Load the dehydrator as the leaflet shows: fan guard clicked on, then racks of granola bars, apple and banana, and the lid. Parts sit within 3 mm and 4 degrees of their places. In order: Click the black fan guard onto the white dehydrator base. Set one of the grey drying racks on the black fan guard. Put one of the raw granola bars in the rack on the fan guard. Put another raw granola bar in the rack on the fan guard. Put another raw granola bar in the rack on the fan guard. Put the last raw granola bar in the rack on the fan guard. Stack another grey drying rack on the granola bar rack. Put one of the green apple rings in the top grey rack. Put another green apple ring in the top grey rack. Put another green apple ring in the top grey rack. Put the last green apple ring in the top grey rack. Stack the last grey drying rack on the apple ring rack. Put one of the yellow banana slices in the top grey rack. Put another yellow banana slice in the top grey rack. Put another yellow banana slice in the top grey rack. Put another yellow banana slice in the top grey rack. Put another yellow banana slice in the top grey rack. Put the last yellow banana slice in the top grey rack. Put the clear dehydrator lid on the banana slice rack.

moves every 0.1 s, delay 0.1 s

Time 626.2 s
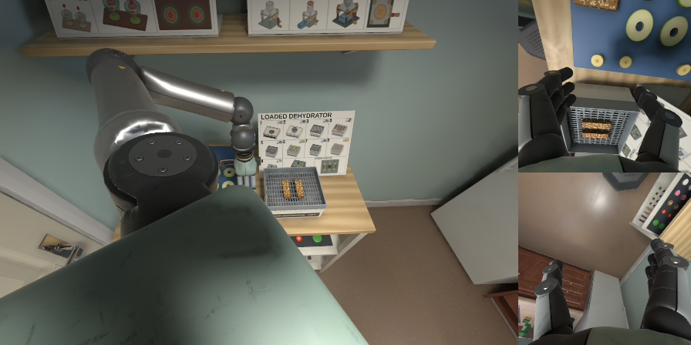C552 R630582231500600499447500585126t500425645i523574647m500574647r477574647e603499163 L485662361500600500493500600091t500555645i523446647m500446646r477447647e424554354 E558552

L450514490e469493474
L452516489500501500500e473493475
L452518489500502500500
L452519488
L458519488500501500500
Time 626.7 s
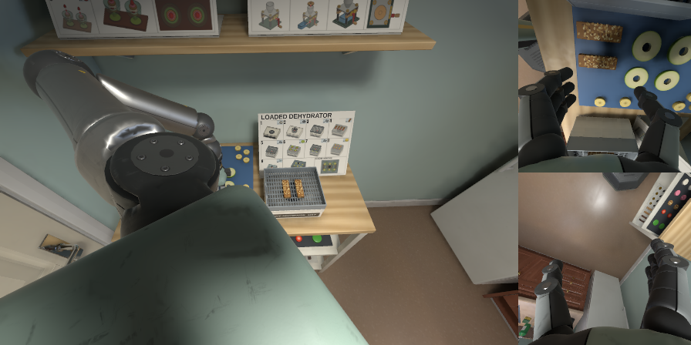C552 R630582231500600499447500585126t500425645i523574647m500574647r477574647e603499163 L459672356500600500496500600091t500555645i523446647m500446646r477447647e408549340 E558552

L464520489e491497489
L474520491500501500500e495502494
L483517494
L491510497
hold
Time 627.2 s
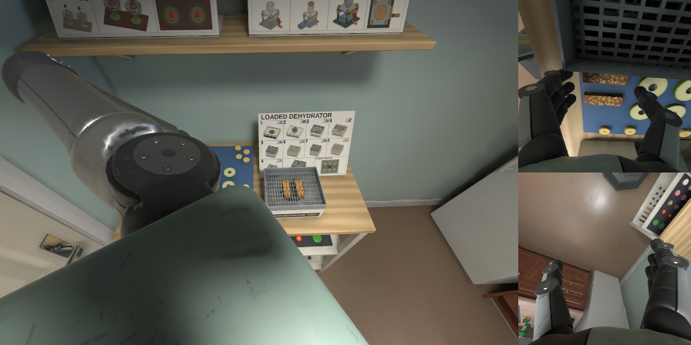C552 R630583231500600499447500585126t500425645i523574647m500574647r477574647e603499163 L444681351500600499497501600091t500555645i523446647m500446646r477447647e404548335 E558552

hold
L500498498
L500500498
L500511499e510503513
L500520499e519504522
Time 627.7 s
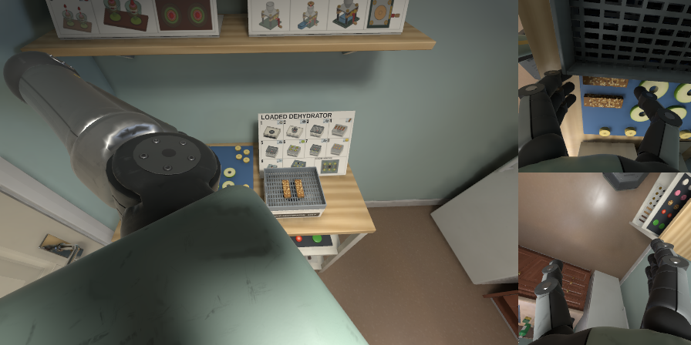C552 R630583231500600499447500585126t500425645i523574647m500574647r477574647e603499163 L444683351500600499497501600091t500555645i523446647m500446646r477447647e405548336 E558552

L500519499e519505521
L500513499t500498500i500502500m500502500r500501500e512505513
L500505499500500499500t500495500i500505500m500506500r500505500e508502508
L500502498t500491500i500505500r500508500e505500505
Lt500491500i500505500m500506500r500505500e504499503
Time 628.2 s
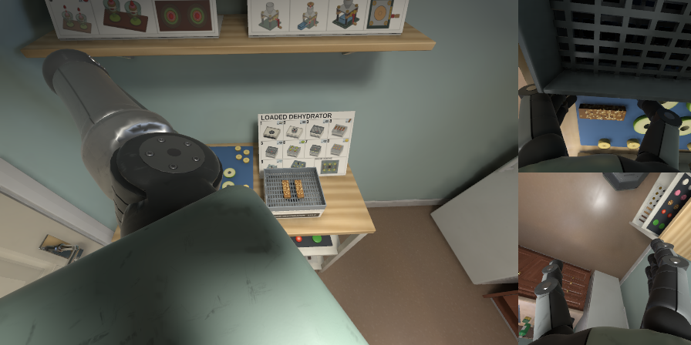C552 R630583231500600499447500585126t500425645i523574647m500574647r477574647e603499163 L444691351500600499497501600086t500553645i523449646m500450646r477449647e412550344 E558552

Lt500497500i500505500m500501500r500501500
Lt500503500i500505500r500499500
L500500499t500501500i500501500m500502500r500501500
L500498499t500496500i500502500m500504500r500503500
L500488500i500503500
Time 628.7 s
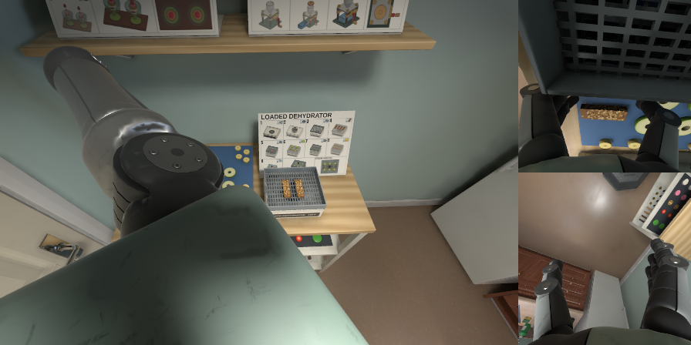C552 R630582231500600499447500585126t500425645i523574647m500574647r477574647e603499163 L444691351500600499497501600083t500552645i523452646m500451646r477452647e413549345 E558552

L499475500t500494500i500504500m500505500r500504500e489482488
L499462498t500494500i500504500m500506500e484476480
L501455499r500503500e483477476
L515460504t500494500m500506500e490487485
L531470510i500503500m500507500r500502500
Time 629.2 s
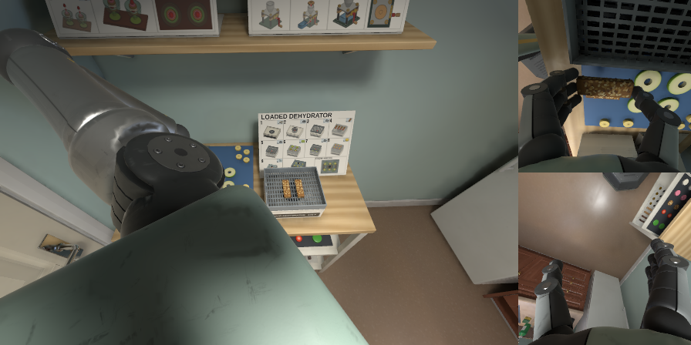C552 R630582231500600499447500585126t500425645i523574647m500574647r477574647e603499163 L445674352500600499497501600080t500550645i523455646m500452646r477456647e406540336 E558552

L541478514t500494500i500504500
L545483514
L547486512500499500500
L547487510
L547488507
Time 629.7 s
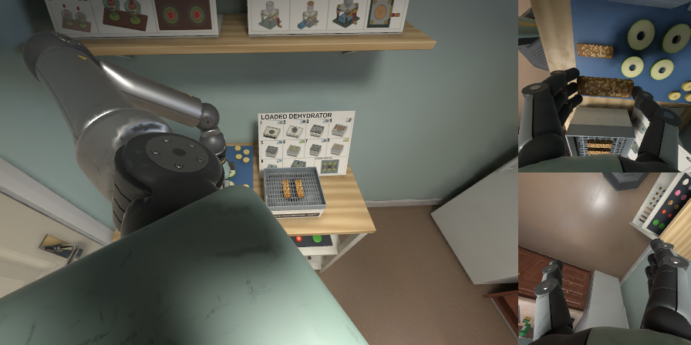C552 R630582231500600499447500585126t500425645i523574647m500574647r477574647e603499163 L468663359500600499497501600079t500550645i523455646m500453646r477457647e411543342 E558552

L546490505
L548492503
L549493502
L549496500500499500500
L548500498
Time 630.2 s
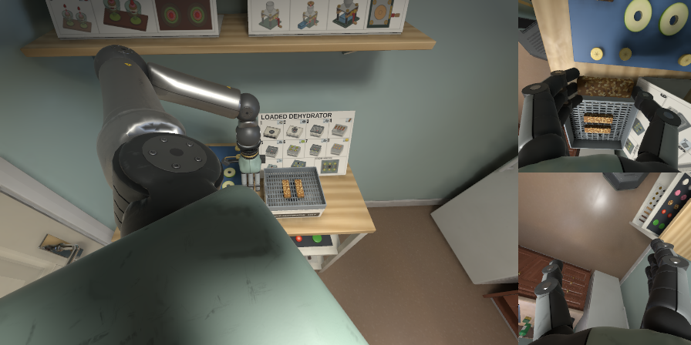C552 R630582231500600499447500585126t500425645i523574647m500574647r477574647e603499163 L494659363500600500497500600079t500550645i523456646m500453646r477457647e427553356 E558552

L546505496501500500500
L541512495e544517515
L527520496e534512510
L513524498
L503522498
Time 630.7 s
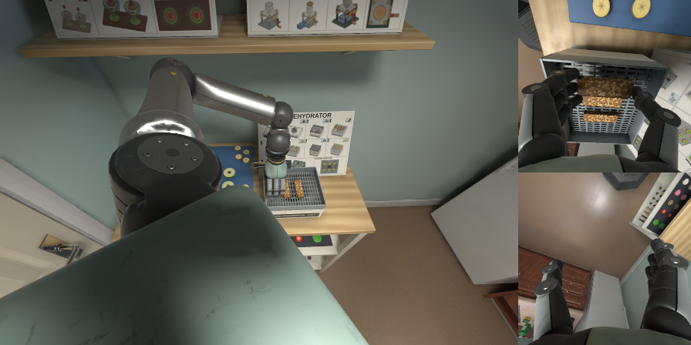C552 R630583231500600499447500585126t500425645i523574647m500574647r477574647e602499162 L514666362500600500496500600079t500550645i523456646m500453646r477458647e448562365 E558552

L499517498
L498508499
hold
hold
L500499499
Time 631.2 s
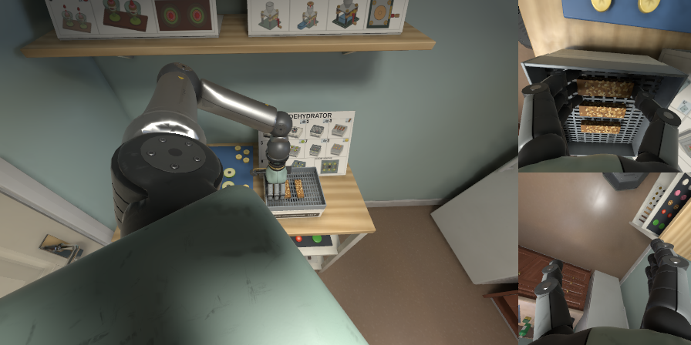C552 R630583231500600499447500585126t500425645i523574647m500574647r477574647e603499162 L515673361500600500496500600079t500550645i523456646m500453646r477458647e451565365 E558552

Lt500495500i500502500m500505500
L500500499500500501500t500498500i500501500m500502500
L500501499t500501500i500499500m500499500
Lr500499500
Lt500501500i500499500m500499500r500498500
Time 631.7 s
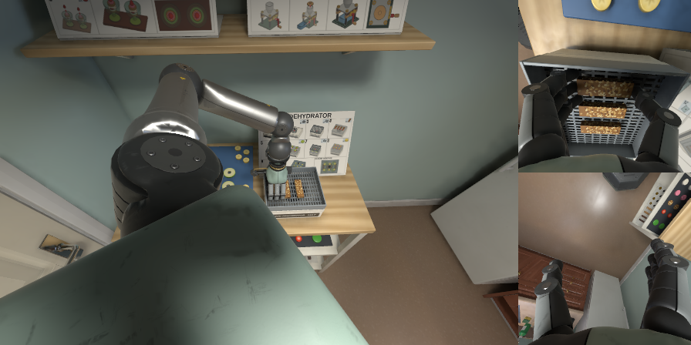C552 R630583231500600499447500585126t500425645i523574647m500574647r477574647e602499162 L515673361499600500496500600081t500551645i523455646m500452646r477457646e452566365 E558552

Lt500501500i500499500m500499500
Lt500503500i500496500m500497500r500495500
Lt500507500i500491500m500494500r500489500
Lt500505500i500490500m500496500r500487500
Lt500502500m500498500r500488500
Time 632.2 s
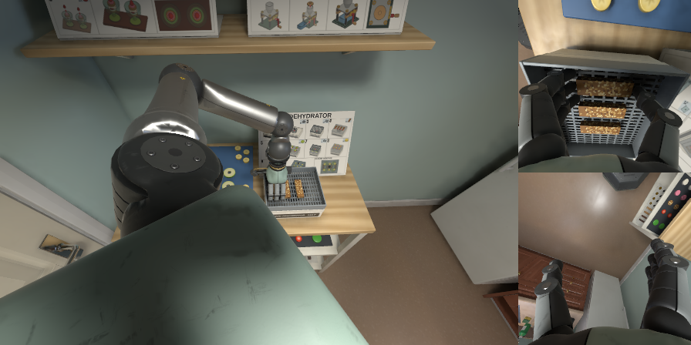C552 R630583231500600499447500585126t500425645i523574647m500574647r477574647e602499162 L515673362499600500496500600090t500555645i523449647m500447646r477451647e452566365 E558552

Lt500499500i500499500
Li500502500
L499497499
L499486498i500502500r500503500
L498474498t500501500i500500501
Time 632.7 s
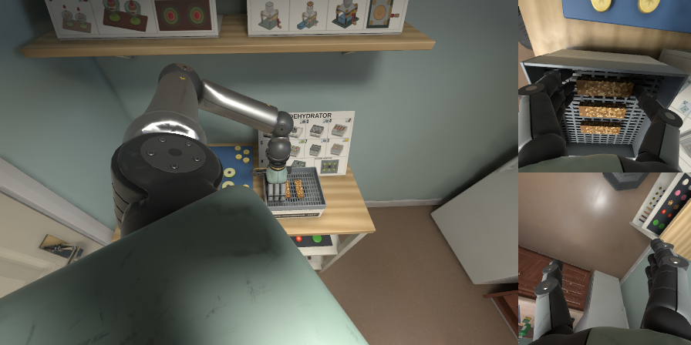C552 R630583231500600499447500585126t500425645i523574647m500574647r477574647e602499162 L515672361499600500496500600090t500555645i523446647m500447646r477442647e452566365 E558552

L488466497i500499500r500504500
L476466495r500502500
L462480493
L451496492
L448507491500501500500
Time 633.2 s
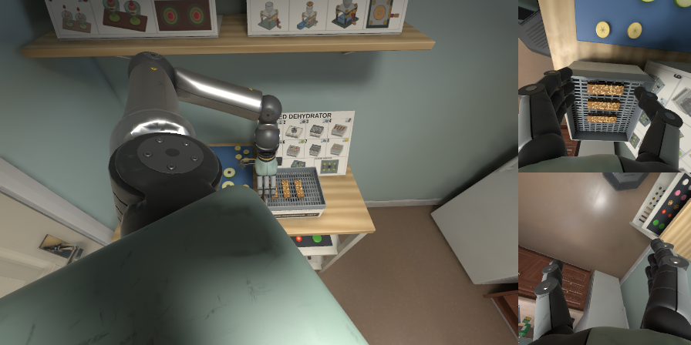C552 R630583231499600499447500585126t500425645i523574647m500574647r477574647e602499162 L502659359499600501496499600091t500555645i523446647m500447646r477445646e439558362 E558552

L449512491
L451515492
L451518492e470486479
L453520492
L454522492
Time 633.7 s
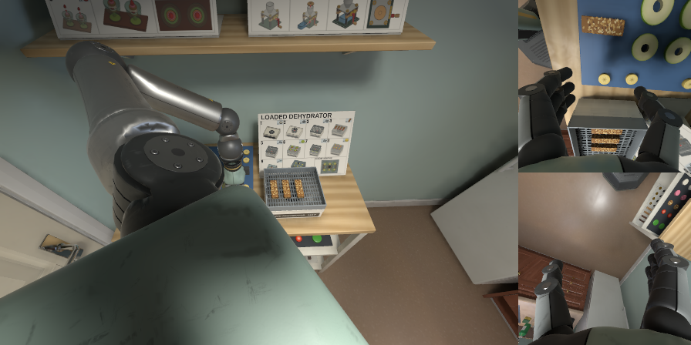C552 R630583231500600499447500585126t500425645i523574647m500574647r477574647e603499163 L475667355499600500497500600091t500555645i523446647m500447646r477445646e419549351 E558552

L458524493
L465524494
L475523495
L485520497500501500500
L494510498
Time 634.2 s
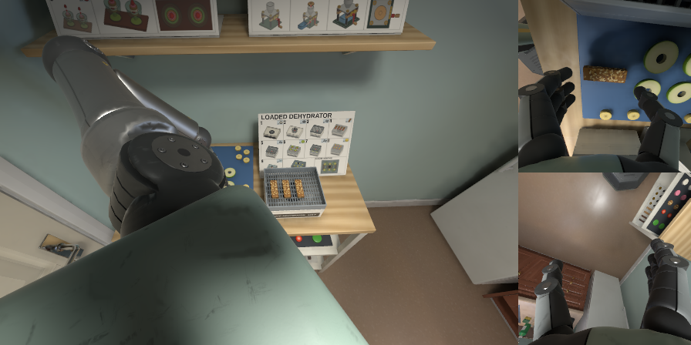C552 R630582231500600499447500585126t500425645i523574647m500574647r477574647e603499163 L457680352499600500497500600091t500555645i523446647m500447646r477445646e415546346 E558552

L498502498
L499499498
hold
L499501498
L500511499
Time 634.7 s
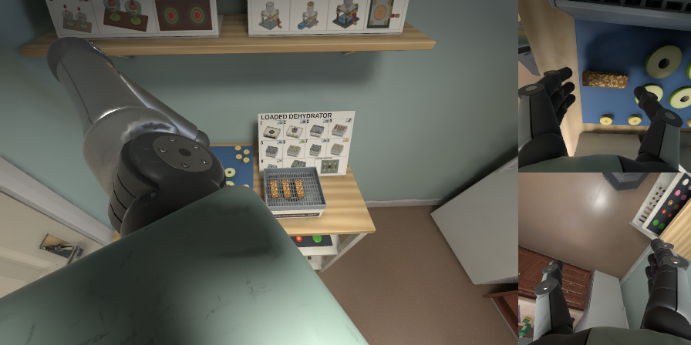C552 R630583231500600499447500585126t500425645i523574647m500574647r477574647e603499163 L456682352499600500498500600091t500555645i523446647m500447646r477445646e416546347 E558552

L500521500499500499500
L500519500
L500512499t500499500i500502500m500502500r500502500
L500506498t500495500i500505500m500506500r500506500
L500502498t500492500i500508500r500509500
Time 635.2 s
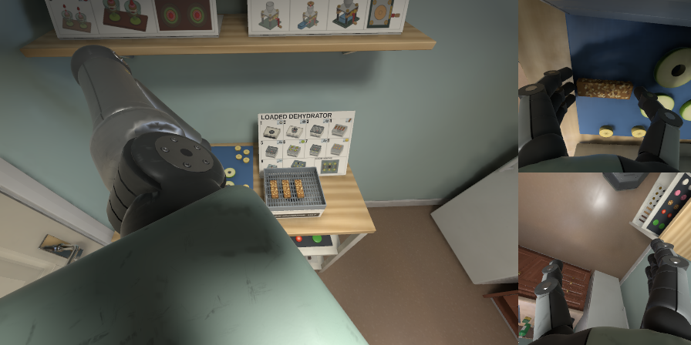C552 R630583231500600499447500585126t500425645i523574647m500574647r477574647e603499162 L456691352500600499498501600090t500555645i523446647m500447646r477446646e420551351 E558552

Lt500491500i500505500m500506500r500505500
Lt500497500i500505500m500501500r500501500
Lt500502500i500501500m500502500r500501500
Lt500499500i500502500m500504500r500503500
L500498500t500497500
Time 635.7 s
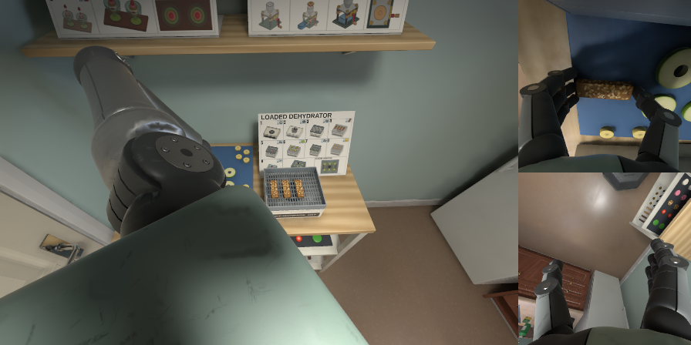C552 R630583231500600499447500585126t500425645i523574647m500574647r477574647e603499163 L456691352500600499497501600083t500552645i523452646m500451646r477452646e421552352 E558552

L503488500t500494500i500504500m500506500r500505500
L508476501i500505500
L518468500i500504500m500506500r500504500
L529464501t500495500i500503500m500507500e494497495
L537466503t500494500i500503500r500502500e501504501
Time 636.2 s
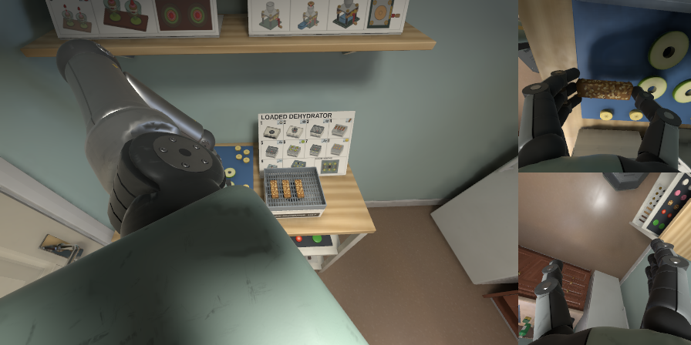C552 R630582231500600499447500585126t500425645i523574647m500574647r477574647e603499163 L463680352500600499498501600080t500550645i523456646m500452646r477457646e418548349 E558552

L542471504m500508500r500502500
L544475504500499501500i500502500r500503500
L546476504
L546479503
L547481503
